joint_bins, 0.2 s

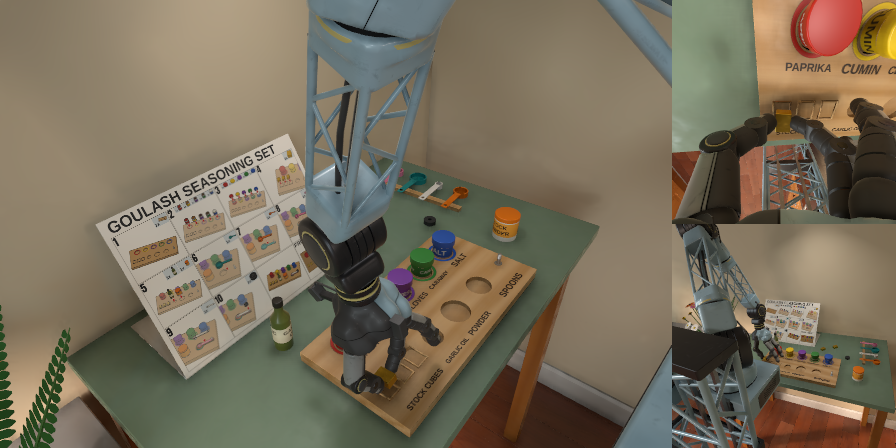R joints -51 42 -31 129 34 28 78, 476 153 68, -12 -15 -98, 9 -99 14, 16, tips 0 -22 175, 30 95 176, 0 18 178, -30 94 176. Torso joints 645. Camera 166 518 686, 60 -55 -58, -70 -72 -5

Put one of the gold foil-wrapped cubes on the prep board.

130 130 130 128 131 126 129 2 128 128 128 128 128 128 128 128 128 128 128 128 128
